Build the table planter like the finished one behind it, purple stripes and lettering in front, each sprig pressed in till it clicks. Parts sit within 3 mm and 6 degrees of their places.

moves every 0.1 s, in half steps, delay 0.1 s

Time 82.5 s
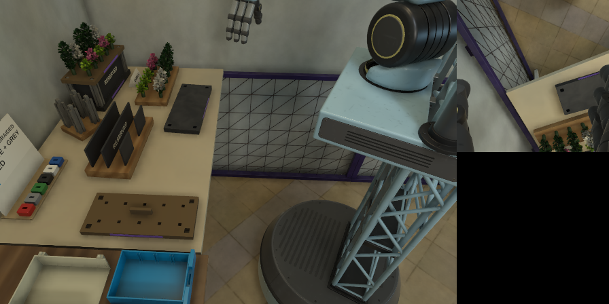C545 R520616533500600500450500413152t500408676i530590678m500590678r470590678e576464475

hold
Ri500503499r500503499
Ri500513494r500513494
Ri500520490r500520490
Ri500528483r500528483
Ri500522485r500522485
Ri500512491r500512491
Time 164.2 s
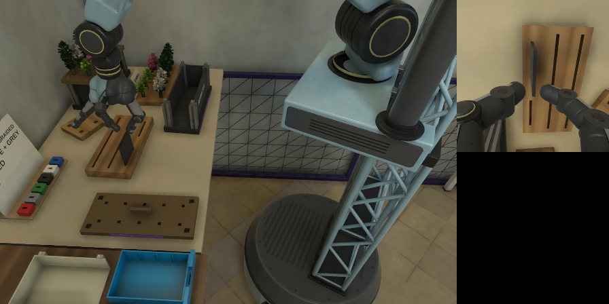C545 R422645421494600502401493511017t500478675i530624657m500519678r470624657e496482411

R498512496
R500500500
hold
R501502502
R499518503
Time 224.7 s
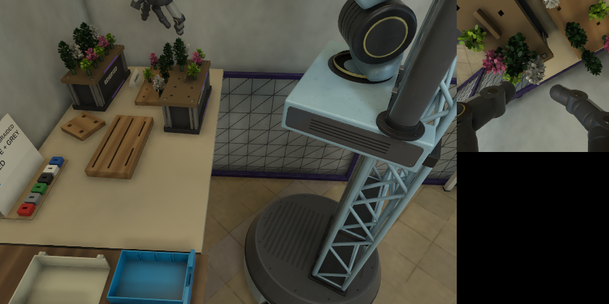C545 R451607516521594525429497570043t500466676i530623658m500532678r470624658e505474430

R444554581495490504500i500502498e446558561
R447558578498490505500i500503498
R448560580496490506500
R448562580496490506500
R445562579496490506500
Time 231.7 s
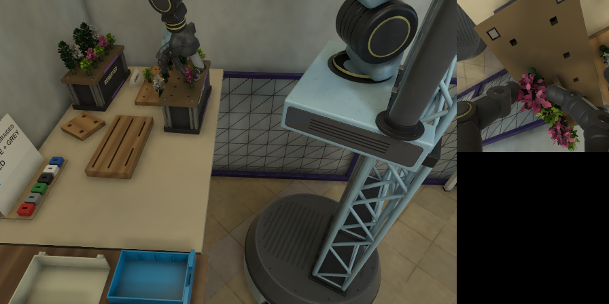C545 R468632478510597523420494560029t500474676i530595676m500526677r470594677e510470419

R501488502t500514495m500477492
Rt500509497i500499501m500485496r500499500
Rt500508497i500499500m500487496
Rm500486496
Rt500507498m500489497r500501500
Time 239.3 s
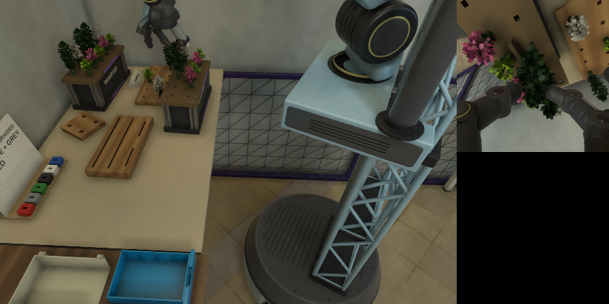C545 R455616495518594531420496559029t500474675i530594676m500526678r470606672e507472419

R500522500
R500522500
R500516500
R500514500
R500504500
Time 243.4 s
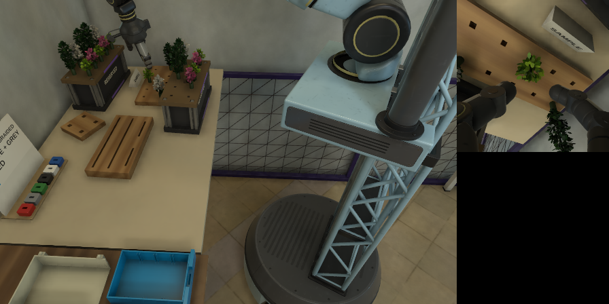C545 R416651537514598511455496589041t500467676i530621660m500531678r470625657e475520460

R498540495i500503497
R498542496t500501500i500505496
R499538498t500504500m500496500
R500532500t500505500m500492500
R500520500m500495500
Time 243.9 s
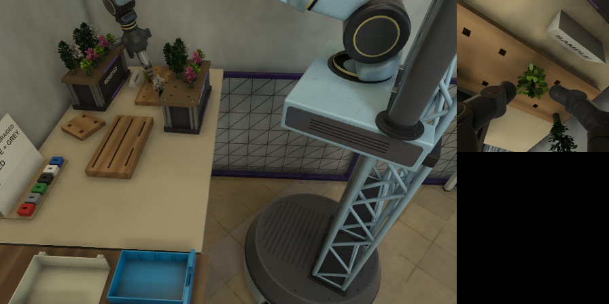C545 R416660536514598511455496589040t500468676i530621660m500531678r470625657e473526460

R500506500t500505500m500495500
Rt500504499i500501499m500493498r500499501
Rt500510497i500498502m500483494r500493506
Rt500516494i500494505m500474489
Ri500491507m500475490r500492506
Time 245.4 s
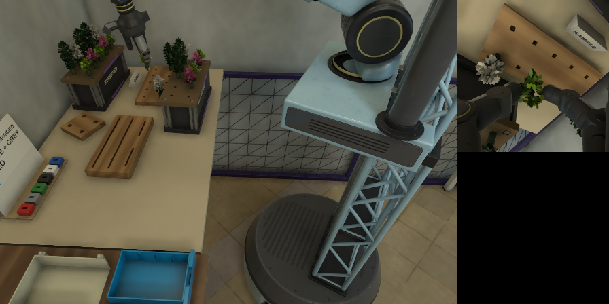C545 R421637521513598512453496588023t500475675i530603673m500521677r470599675e481503446

R553458411499484498500e550426441
R560474408499482498500e551432443
R564486407499480498500
R566496406499478498500
R567498408499476498500
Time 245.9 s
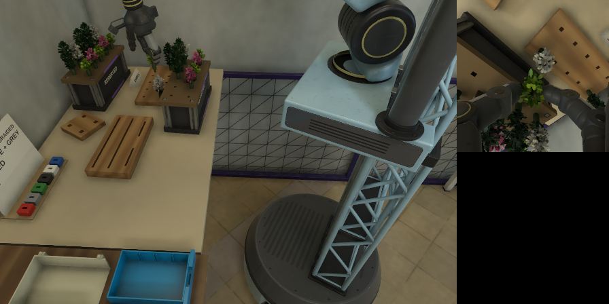C545 R435627497511598513441496580023t500475675i530603674m500521677r470598675e495483430

R567498408499478498500
R567500409499478498500
R574502415499478498500
R581506425499480498500
R577508451499486498500
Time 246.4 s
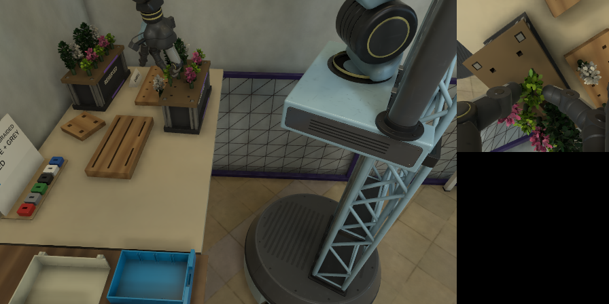C545 R454627473508598516425496566023t500475675i530603674m500521677r470598675e510470419

R564512476499492498500
R539510494
hold
hold
hold
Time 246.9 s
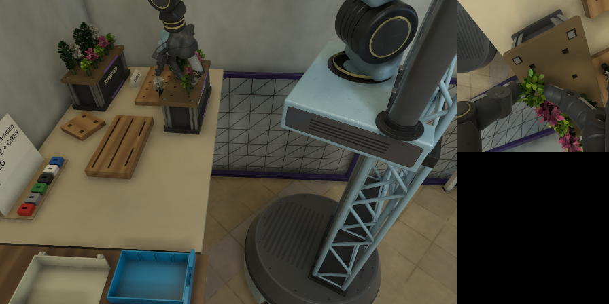C545 R467629465507598516420496560024t500475675i530603674m500522677r470598675e517465417

hold
hold
R498502496505500498500
R495506493510500498500
R495508493508500499500m500475490
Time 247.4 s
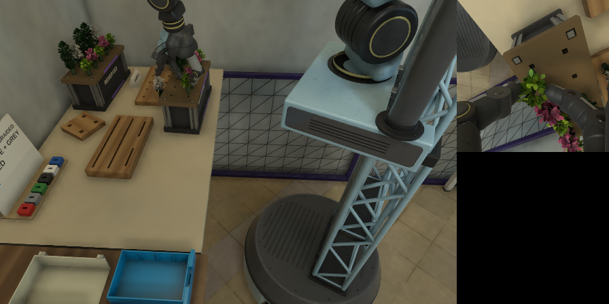C545 R467629466508598517420496560027t500474675i530603674m500524678r470598675e516466416

R501510502
R505510507
R504510505
R502514499
R500522500
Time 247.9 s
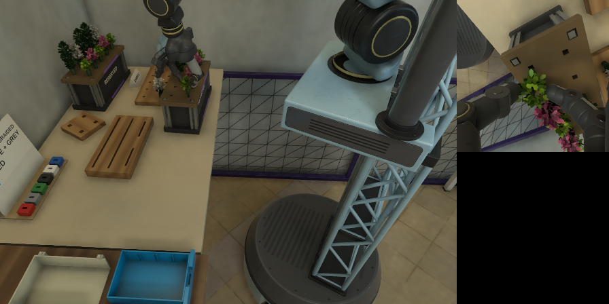C545 R467631465509597521420494560029t500473675i530603674m500525678r470598675e514468413

R500530500
R500538500
R501530502
R501508502t500510498m500488496
R502486499t500491505i500519486m500517508r500522486
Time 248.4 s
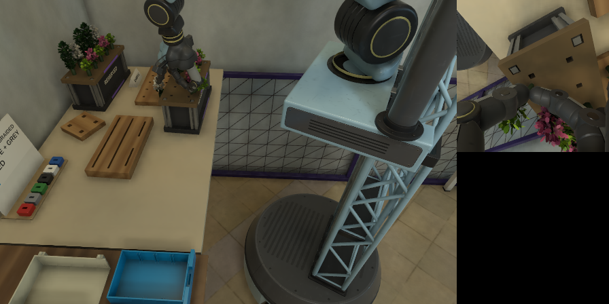C545 R467637465509597521420495560000t500485671i530603674m500504670r470598675e510471413

R500482500
Rr500518487
Rr500509492
Rr500507494
Ri500505496
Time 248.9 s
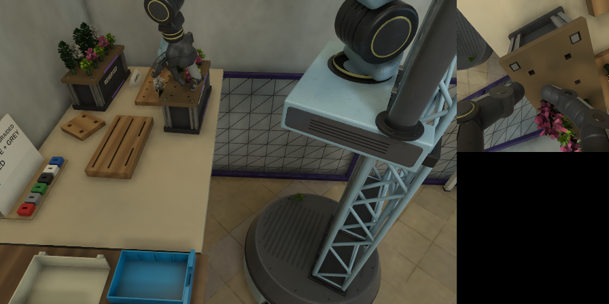C545 R467634465509597521420494560020t500477676i530618663m500520678r470619661e511470413

Ri500505496
Ri500505496
Ri500504496
hold
Ri500503497
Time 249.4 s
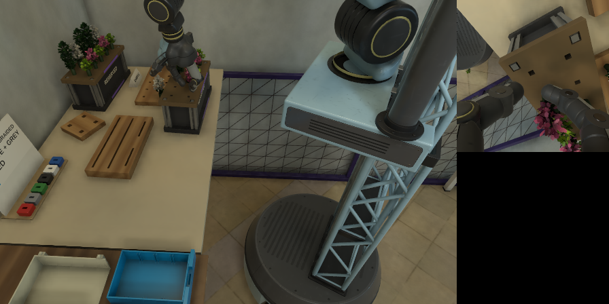C545 R467634465509597521420494560021t500476676i530622659m500521678r470625657e511470413

Ri500505496
hold
Ri500503497
hold
hold
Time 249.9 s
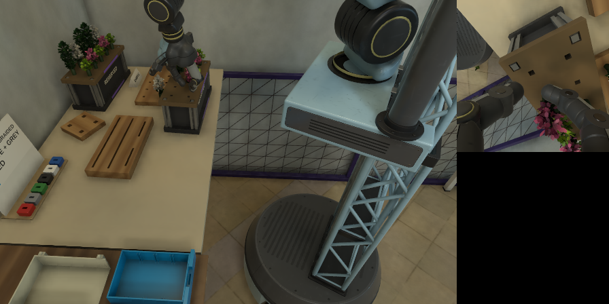C545 R467634465509597521420494560021t500476676i530625657m500521678r470625657e511470413

hold
hold
hold
hold
hold
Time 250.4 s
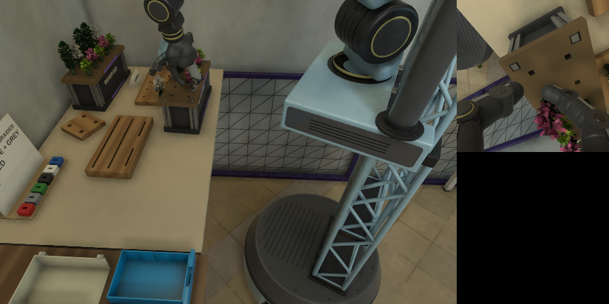C545 R467634465509597521420494560021t500476676i530625657m500521678r470625657e511470413

hold
hold
hold
hold
hold
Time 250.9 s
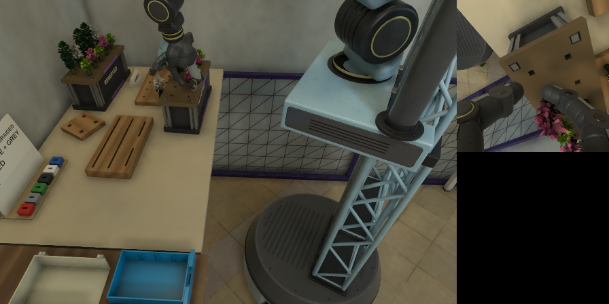C545 R467634465509597521420494560021t500476676i530625657m500521678r470625657e511470413

R500478500t500498500m500502500
R500456500t500495500m500506500
R502438499t500491500m500509500
R502434499t500490500m500510500
R501442502t500493500
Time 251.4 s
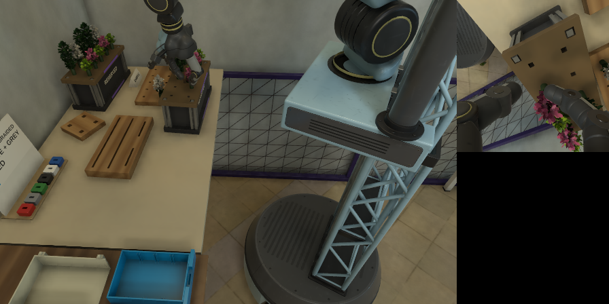C545 R467626465509597521420494560030t500472676i530625657m500526678r470625657e518465413

R500456500
R500476500
hold
hold
hold
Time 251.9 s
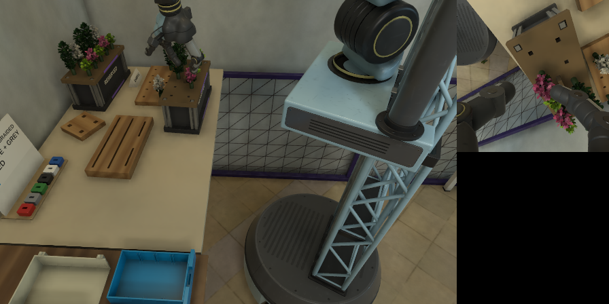C545 R467616465509597521420494560044t500466676i530625657m500533678r470625657e526461413

hold
B495500500
B487500500
B478500500
B470500500
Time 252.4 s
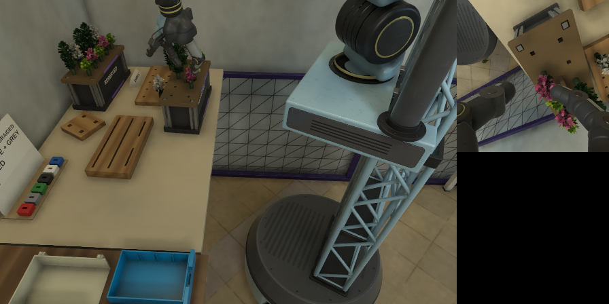C545 R468617464509597521420495560044t500466676i530625657m500533678r470625657e527461412

B461500500
B453500501
B446500501
B441500501
B436500500
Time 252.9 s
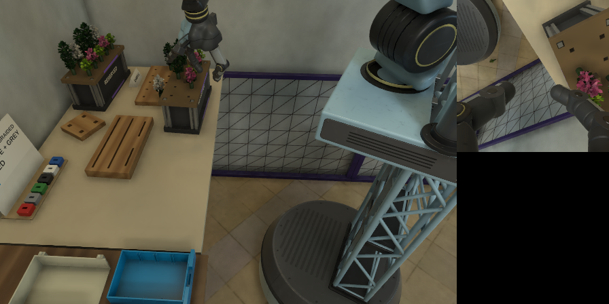C545 R488617453509597521420495560044t500466676i530625657m500533678r470625657e546461401

B433500500
B430500500
B429500500
B429500500
B431500501
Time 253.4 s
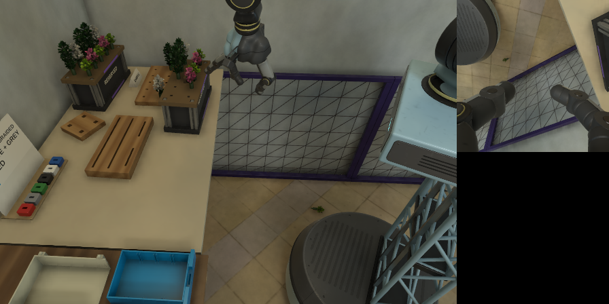C545 R519617435509597521420494560044t500466676i530625657m500533678r470625657e578461384

B434500501
B437500500
B442500500
B448500500
B455500500
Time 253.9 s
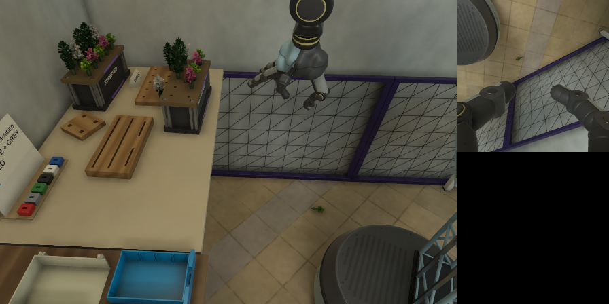C545 R549617418509597521420494560044t500466676i530625657m500533678r470625657e608461367

B463500500
B471500500
B480500500
B489500500
hold
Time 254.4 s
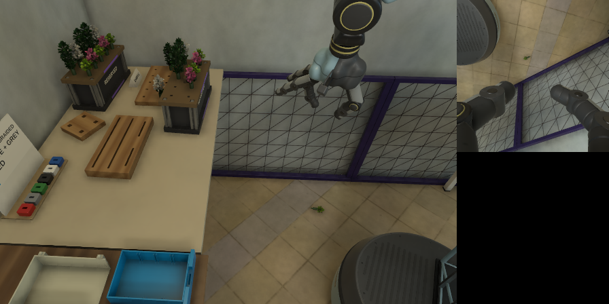C545 R566617409509597521420494560044t500466676i530625657m500533678r470625657e624461358

hold
hold
hold
hold
R500508500e500508500
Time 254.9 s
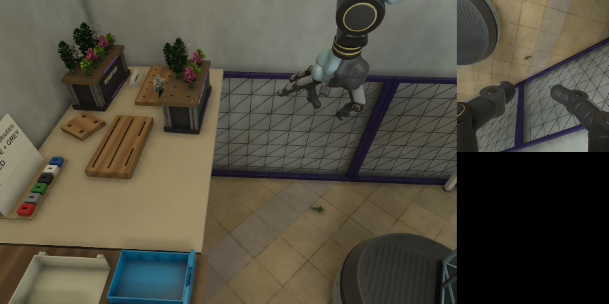C545 R566617409509597521420494560044t500466676i530625657m500533678r470625657e625461357

R500520500e500520500
R500534500e500534500
R500546500e496544500
R501554502e493548499
R501550502e496546500
